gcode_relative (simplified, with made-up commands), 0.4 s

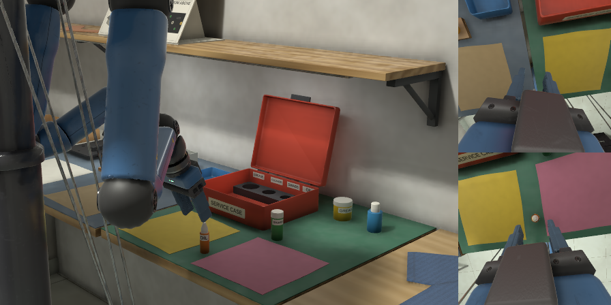R 270 -88 887, 42 6 -91, 14 -99 0, 52. L 328 222 910, 24 -5 -97, -20 -98 0, 40. Base. Camera -530 -1349 1425, 56 79 -26, 82 -58 0

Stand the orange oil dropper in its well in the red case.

T1 G91 G1 X0.2 Y-0.1 Z-7.8
T2 G91 G1 X0.1 Y0.1 Z-8.6
